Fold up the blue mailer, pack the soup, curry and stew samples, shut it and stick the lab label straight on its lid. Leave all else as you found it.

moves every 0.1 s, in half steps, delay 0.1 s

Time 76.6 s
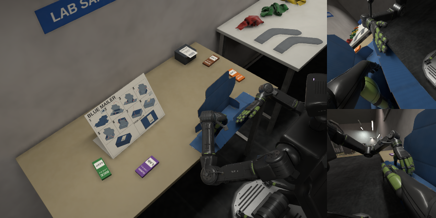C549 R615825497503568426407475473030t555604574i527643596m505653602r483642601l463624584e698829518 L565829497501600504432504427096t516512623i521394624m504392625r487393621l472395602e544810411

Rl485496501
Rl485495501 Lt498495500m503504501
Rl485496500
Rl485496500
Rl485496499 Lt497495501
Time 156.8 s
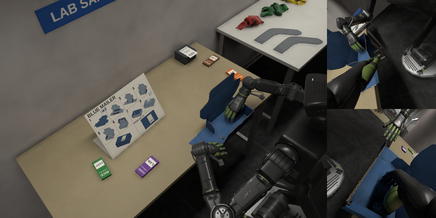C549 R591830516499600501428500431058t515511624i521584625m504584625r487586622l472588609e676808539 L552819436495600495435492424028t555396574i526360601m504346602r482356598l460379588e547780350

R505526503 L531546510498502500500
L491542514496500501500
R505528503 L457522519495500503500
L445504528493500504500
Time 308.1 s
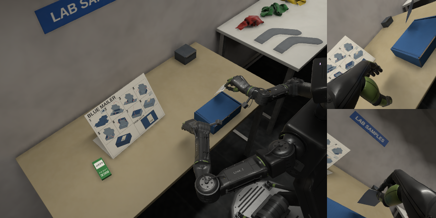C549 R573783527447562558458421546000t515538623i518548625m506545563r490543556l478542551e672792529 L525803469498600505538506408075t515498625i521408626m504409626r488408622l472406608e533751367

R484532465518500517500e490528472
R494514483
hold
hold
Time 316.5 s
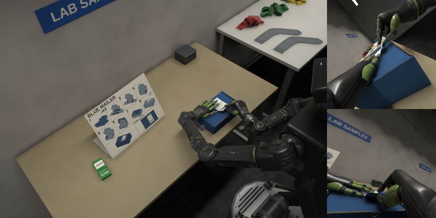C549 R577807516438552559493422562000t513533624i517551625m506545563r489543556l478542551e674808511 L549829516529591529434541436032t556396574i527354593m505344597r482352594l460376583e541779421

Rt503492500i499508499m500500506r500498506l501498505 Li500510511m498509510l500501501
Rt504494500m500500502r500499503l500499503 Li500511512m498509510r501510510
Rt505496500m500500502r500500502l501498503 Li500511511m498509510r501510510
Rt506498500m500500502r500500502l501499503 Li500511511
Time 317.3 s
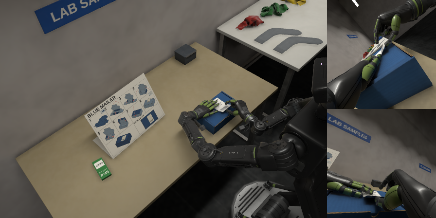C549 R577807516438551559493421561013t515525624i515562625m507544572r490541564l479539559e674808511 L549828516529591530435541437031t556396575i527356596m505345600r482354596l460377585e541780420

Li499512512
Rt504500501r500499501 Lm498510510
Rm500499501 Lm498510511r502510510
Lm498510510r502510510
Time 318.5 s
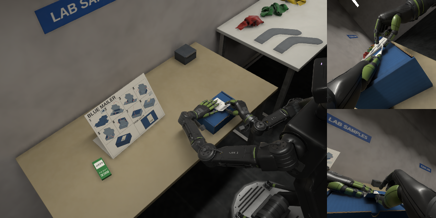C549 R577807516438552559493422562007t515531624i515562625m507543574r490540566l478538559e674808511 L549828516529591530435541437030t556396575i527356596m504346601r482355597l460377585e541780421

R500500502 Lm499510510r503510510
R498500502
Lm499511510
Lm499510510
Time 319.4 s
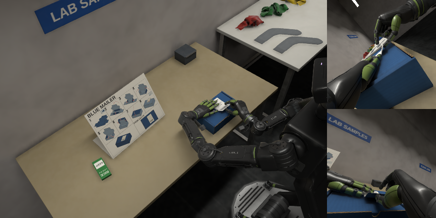C549 R577807516438552559493422562007t515531624i515562625m507543574r490540566l478538559e674808511 L549828516529591530435542437030t556396575i527357597m504347601r482355598l460377585e541779421

R509500492 Li499512511
R510498492 Lm499511512
R510498492
R510500492 Lm499511511
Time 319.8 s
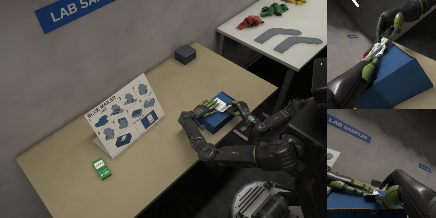C549 R579807514438551559493422562007t515531624i515562625m507543574r490540566l478538559e675809510 L549828516529591530435542437030t556396575i527357597m504346602r482356598l460377585e541779421

R512500489e502500502
R512498489 Li499511510r503509509
R508498490
R507500494
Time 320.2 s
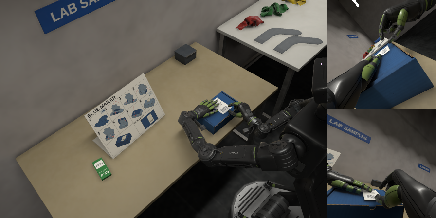C549 R581807511438552559493422562007t515531624i515562625m507543574r490540566l478538559e676809510 L549828516529591530435542437029t556396575i527357597m504347602r482356598l460377585e541780421

R503500497
hold
Lm499511510
Lr503508508
R498496502501496496500
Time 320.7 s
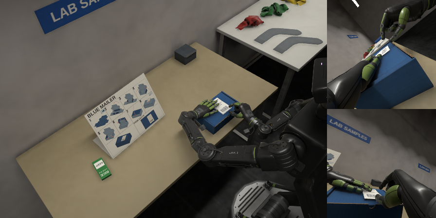C549 R582807511438552559493422562007t515531624i515562625m507543574r490540566l478538559e676810510 L549828516529591530435542437029t556396575i527357597m504347602r482356598l460377585e541780421

R499494504501492487500
R497490507501486475500
R495488507503480465500 Lm499511511
R494486510504476460500 Li498511511
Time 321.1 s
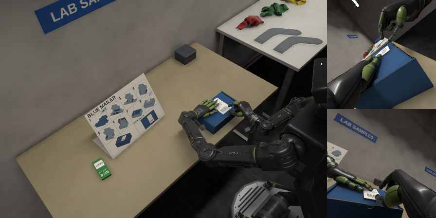C549 R581806511442561553473424559007t515531624i515562625m507543574r490540566l478538559e678806515 L549828516529591530435542437029t556396575i527357597m504347602r482356598l460377585e541780421

R492486510502474461500e498462549
R488488513496476462500e490460547 Li498510511
R482496520488480462500e484460538 Lm499511511r503508508e498488509
R477502527477484462500e478460531 Li498510510
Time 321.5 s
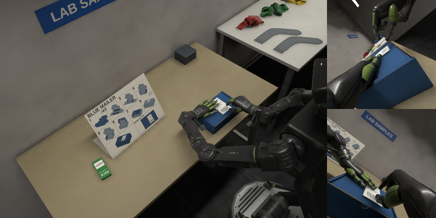C549 R579804513452576543445435553007t515531624i515562625m507543574r490540566l478538559e677800523 L549828516529591530435542437030t556396575i527356597m504346601r482355598l460377585e541780420

R474506532472488463500e473462528
R477510525475490471500e476470522
R483516518481494479500 Li499509509
R492520510489498488500 Li499510509
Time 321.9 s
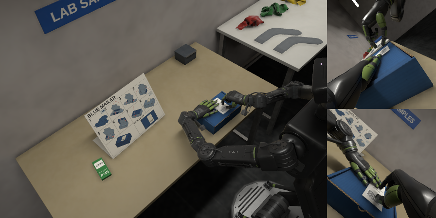C549 R574808519471593523427463558007t515531624i515562625m507543574r490540566l478538559e671792529 L549828516529591530435542437030t556396575i527356597m504346601r482355597l460377585e540779420

R497524505495498495500
R500522500 Li498511510m499512512
R502518500
R502516502
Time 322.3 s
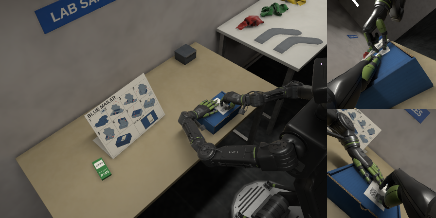C549 R574811519473594521426466558005t515533624i515562625m507543574r490540566l478538559e672792529 L549828516529591530435542437030t556396575i527357597m504346602r482355597l460377585e540779421

Li499511511m499512512
Rt500496501
Rt500495502
Li499510510
Rt500494502
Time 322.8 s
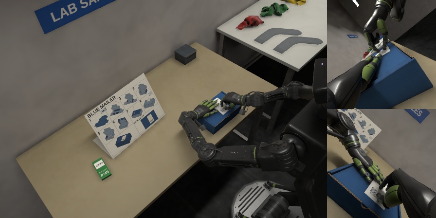C549 R574811519473594521426466558003t515535623i515562625m507543574r490540566l478538559e672792529 L549828516529591530435541436030t556396575i526357597m504346602r482355598l460377585e540779421

Rt500493502
R498508502t500479501i500512500
R498498502t500463500i499524500 Lr503507508
R503484503t501453497i500527500
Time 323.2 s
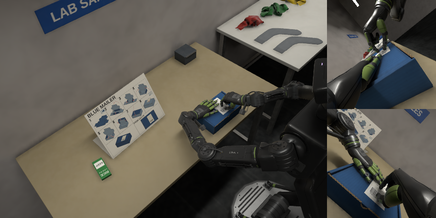C549 R574811519473594521426466558012t515530624i515569625m507543574r490540566l478538559e672792529 L549828516529591530435542437030t556396575i527357597m504346602r482355597l460377585e540779420

R509474504498500498500t501457495
R516474515494498493500t502472493
R522480528492498490500t501497499i500502500 Lr503508508
R528486537491498486500t500515504e522470526 L500532492m499513512
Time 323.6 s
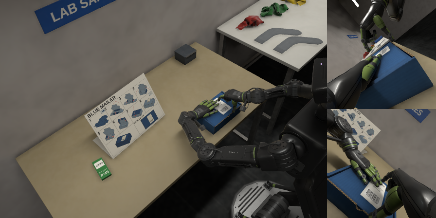C549 R576806522476596518424471558071t517481620i515591625m507543574r490540566l478538559e673789532 L549828516529591530435542437030t556396575i527357597m505346601r483355597l460377585e540779420

R531492540490496484500t500519505e524468527
R527492539489498486500t498513502
R521496532489498488500 Li498510510r502508508
R513498524494498489500 Lm499513513
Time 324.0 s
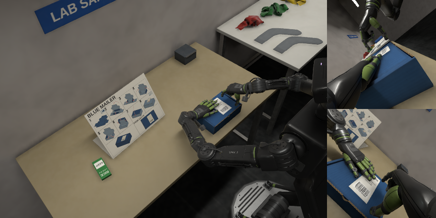C549 R583804530487599509420484558052t516501624i515592626m507543574r490540566l478538559e678783537 L549828516529591530435542437030t556396575i527357597m505346601r483355597l460377585e540779420

R505504515494500491500
R499506513494500493500
R498504511497500495500
R500504510497500495500
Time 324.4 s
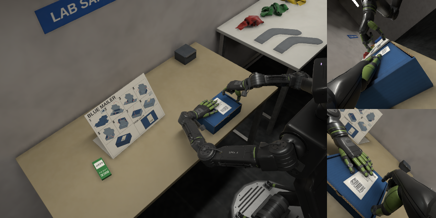C549 R584806533493600505419492558051t515502624i515592626m507543574r490540566l478538559e677782537 L549828516529591530435542437030t556396575i527357597m505346601r483355597l460377585e540779420

R500506510497500495500
R498508511497500495500
R498512509497500495500
R499520506497500497500
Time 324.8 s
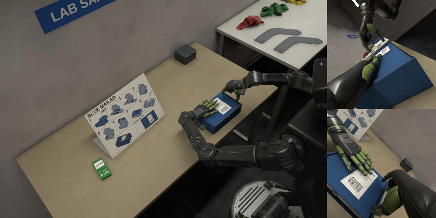C549 R584807535497600502419497559051t515502624i515592626m507543574r490540566l478538559e676781537 L549828516529591530435542437030t556396575i527357597m505346602r483355597l460377585e540779420

R501530504 Lm499514513
R502534502
R502526500
R502520500
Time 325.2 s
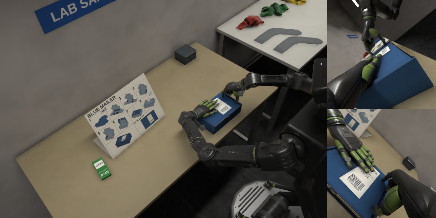C549 R584813536498600502419497558051t515502624i515591625m507543574r490540566l478538559e677783536 L549828516529591530435542437030t556396575i527357597m504347602r482355598l460377585e540779420

Lm499514513r502507507
Li498509509
Rt500500501
Li499509509
L502530489r503507507
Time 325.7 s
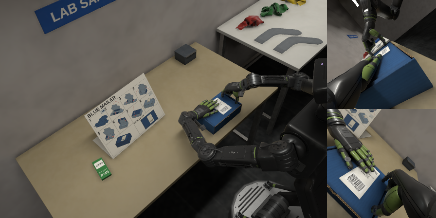C549 R583813536497600501419497559051t515502624i515591625m507543574r490540566l478538559e677783536 L549828516529591530435542437030t556396575i526357597m504347602r482355598l460377585e540779420

Ri500501500 L507524486
Rt500501500 L518518478486498511500
Ri500502500 L529518465486498509500i501508508m502513512
L539518455488498509500i503507507r503506506
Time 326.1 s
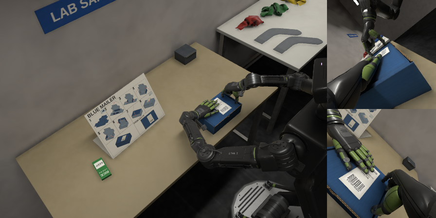C549 R583813536497600501419497558051t515501625i515590626m507543574r490540566l478538559e677783536 L550827515527592530436540435028t556396575i523358599m500348603r482357599l460377585e539779417

Ri501503499 L544520450490500508500i503507506m504511511
Rt501503500i501504499 L544522450490502508500i504506506m505510510
L542522450491502506500i504505505m505509509r502503503e489488459
Ri501504500 L531520454491502506500i505505504m506509509r502504504e490488465
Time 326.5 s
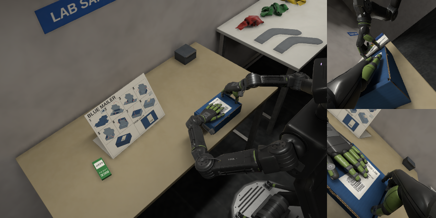C549 R583813536498600501419497559051t515501624i515591625m507543574r490540566l478538559e677783536 L559827505525592529438539431027t556396575i524360600m500349604r483358600l460377585e536778402

L510520461i504504503m507509509r502503504e495492477
L489520480i504503503m507509508r501503503
Rt500503501 L472518504i502504504r501503503
L461518521i500504504m504509509r500503503
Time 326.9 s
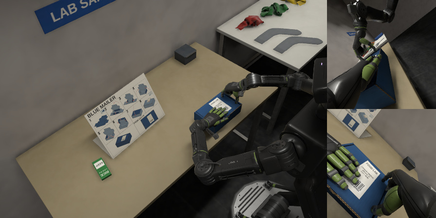C549 R584813536498600501419497559051t515502624i515592625m507543574r490540566l478538559e677783536 L560827500525592529438538431028t556396575i530359599m506347603r485356598l460377585e536778400

L454516532491502506500i499503503m501509509r498503503
L451516539491502504500m497509509
Rt500501500i500500501 L454518543491500504500i497504504m494509509r497503503
Rt501500500 L459516537491498506500m493509509r496503504
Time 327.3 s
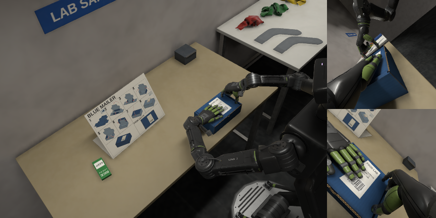C549 R584813536498600501419498559051t515503625i515594625m507543574r490540566l478538559e677783536 L552827507526592528435539434029t556396575i532358598m513347602r486355597l460377585e538779411

Ri500500501 L467516528491498506500i496504504m492509509
Rt501501500 L477518517i495504505m491509509r496504504
Rt500505500i500495500m500500499r500500499l500501500 Li495504505m491509509r496504504
Rt501510500i501491500m500500497r500500497l501501498 Li494504505m494509509r496503503
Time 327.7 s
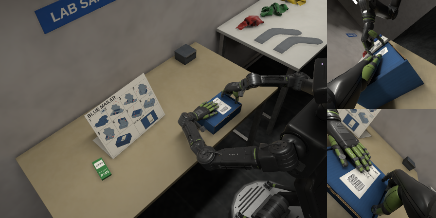C549 R584813536498600501419497558051t515503624i515593626m507543574r490540566l478538559e677783536 L548827512527592528434539435029t556396575i530358597m510347602r484355597l460377585e539778417

Ri501490501 Li493503504m493509509r497504504
Ri501490501m500500497r500500497l501501497 Li494503503m492509509
R498500502500500500500t501508501m500500497r500500497 Li495503503
Rm500500497l500500498 Li497503503m491509510
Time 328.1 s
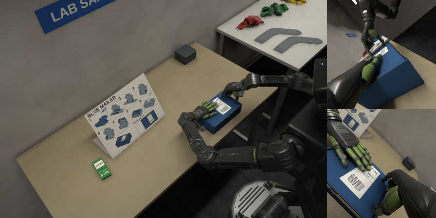C549 R584813536498600501419497558048t515505624i515591626m507543571r490540562l479540556e677783536 L548827513526592529434539436030t556396575i525357597m507347602r482355597l460377585e539778417

Rm500500497r500500497l500500498
R502504500m500500497l500500498 L494516499i499503504m493510510r498504504
Rm500500497r500501497l500501498
R500498500m500500497l500501498 Lm495511510
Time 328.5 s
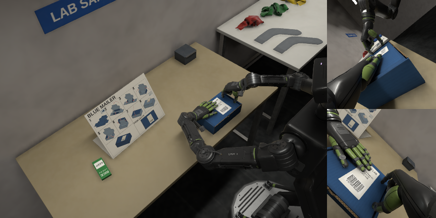C549 R583812536497600502419497558039t515510625i516584626m507544567r490540560l479540554e677783536 L547827513526592529434539436030t556396575i525356597m504346601r482355597l460377585e539778417

Rm500501498r500501498 Li500502502m495509509r498504505
R500500500m500501498r500501499l500501499 Lm495510510
Li501502502r499504505
L495514497i500503504
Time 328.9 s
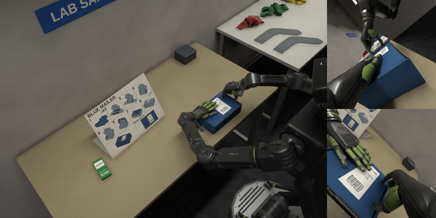C549 R583812536498600502419497559038t515511625i516583626m507544564r490541557l478541552e677783536 L547827513526592529434539435031t556396575i525356596m504346601r482354597l460377585e539778417

R504510499t500498500i500502500m500500502r500500501l501499501 L497500497491496504500i500504504r499503504
R505518497500500498500t500492500i500508500m500500506r500499504l501498503 L496482493495498503500i500504504m496511510
R505514497t499488499i499512499r500499508l500499505 L489466478496496501500i500504504m497510509r499503503
R505506497t499486499i499513499m499500506r500499507l500499503 L479456460496492501500i501499498r500499498
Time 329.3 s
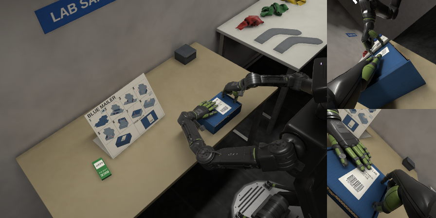C549 R583812536497600501419497558040t515509625i516584627m507544567r490541560l479540554e677783536 L547824512526592528434538435025t556396575i526360600m500353608r481357600l460377585e537777413

R504492499t500491499i500514498m499500505 L465458440495490503500i501497497m502498498r501497497
R502476500t500497500i500510498m500499505r500500502l500500502 L455468426493488504500i501496496m504492493e478468425
R504464499i500502499 L454474422493486504500m504492493e483468422
R510462500500498502500t500501500i500498500 L456474421495484503500m503494494r501500499e488472425
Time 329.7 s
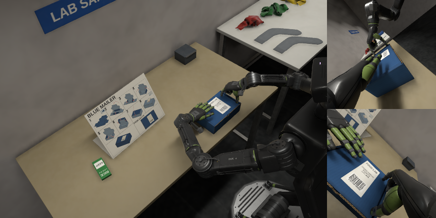C549 R583810536498600501419498558060t515497624i515599625m506544574r490540566l478540557e677782537 L537817498521594526440534428028t556396575i527357597m502351606r482355598l460377585e532770397

R529458510501494504500i500497501l501500501 L463472424495484503500r501500500
R550458522501490504500 L470472427495484503500
R568456532503486503500 L475472432494484501500
R577456536503482503500l500499501 L479472433494484501500r500501500
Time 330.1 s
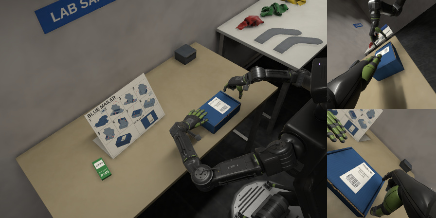C549 R591801539496600502416495554057t515498624i515596625m506543575r490540566l479540559e687777540 L529811481516595525449530420030t556396575i527356597m504347602r483355597l460377585e532764380

R579454536501482504500 L479470433497484503500
R577456535501482504500 L479472433497486503500
R561464528502486502500 L484478446496488501500
R543474519502490502500 L488484464498492500500
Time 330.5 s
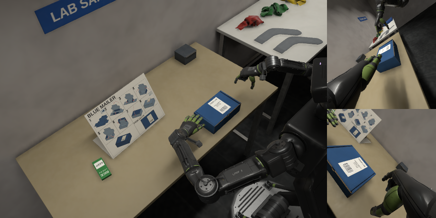C549 R607791547493600503410492542057t515498624i515596626m506543575r490540566l479539559e706770541 L524806467511596524458526413030t556396575i527356597m504347602r483356597l460377585e534758366

R523486509 L494490481498496500500
hold
hold
hold
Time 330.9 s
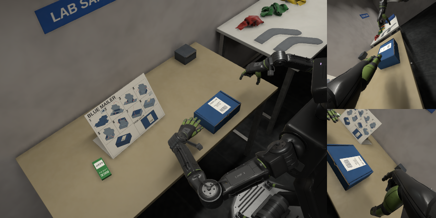C549 R611789549492600504408491539057t515498624i515596626m506543575r490540566l479539559e709768541 L522804463510597523461526412030t556396575i527356597m504347602r483356597l460377585e535756364

hold
hold
R503498497 L504496499
hold
